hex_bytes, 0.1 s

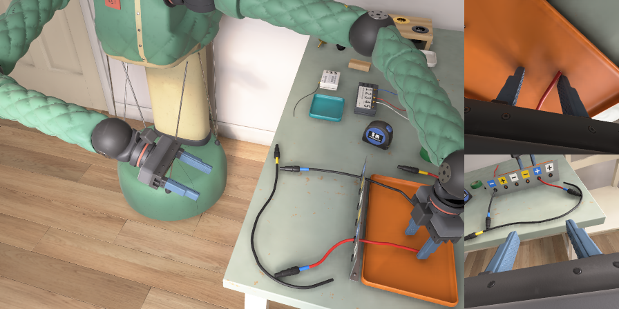R -74 658 615, 89 37 -27, -29 1 -96, 70. L 389 742 513, -12 99 -1, 11 1 -99, 50. Camera 761, 0 69 73, 100 1 0

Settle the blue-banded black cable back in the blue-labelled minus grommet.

8008008008008008005CD7FB7FC7E98008008008A4
